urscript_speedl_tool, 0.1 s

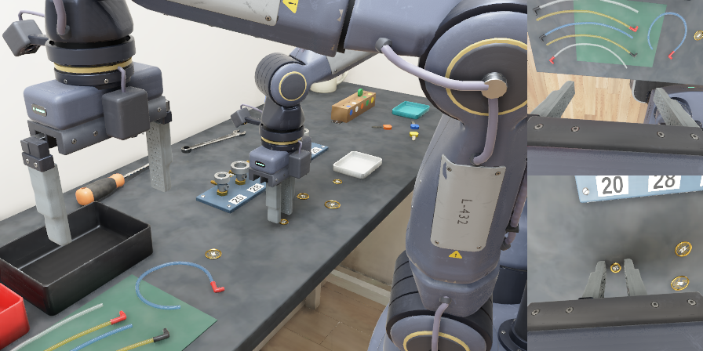R 29 444 761, 0 100 0, 59 0 81, 25. L -140 245 436, 0 100 0, 59 0 81, 110. Camera 465, 0 45 89, 100 0 0

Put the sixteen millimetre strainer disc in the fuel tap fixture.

speedl(in_tool([0.000, -0.002, 0.022, 0.00, 0.00, 0.00]), a=5) # right
rq_move(198) # right
speedl(in_tool([0.000, 0.000, 0.000, 0.00, 0.00, 0.00]), a=5) # left
rq_move(0) # left
